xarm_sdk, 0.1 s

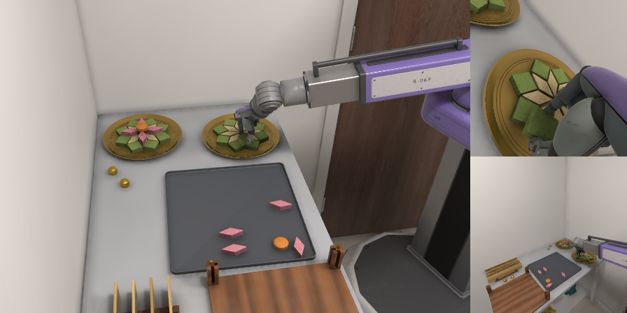R 570 -379 884, 0 1 -100, -10 -99 -1, 14, tips 15 21 122, 16 66 123, 7 32 71, -8 28 65, -17 31 57. Camera 1209 662 1753, -40 -68 -61, -87 49 2
arm.set_servo_cartesian([570.4, -379.1, 883.7, -179.6, 0.2, -5.8])
arm.set_gripper_position(124)
arm.move_thumb(15.3, 20.7, 121.8)
arm.move_index(15.7, 66.4, 122.7)
arm.move_middle(6.8, 32.0, 70.8)
arm.move_ring(-8.2, 28.2, 64.9)
arm.move_little(-16.8, 31.3, 56.5)

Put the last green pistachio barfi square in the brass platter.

arm.set_servo_cartesian([541.9, -433.1, 883.0, -179.8, -0.2, -2.8])
arm.set_gripper_position(3)
arm.move_thumb(16.2, 30.2, 119.9)
arm.move_index(16.8, 57.3, 121.0)
arm.move_middle(6.8, 31.5, 71.1)
arm.move_ring(-8.3, 28.3, 63.1)
arm.move_little(-16.4, 31.4, 57.2)
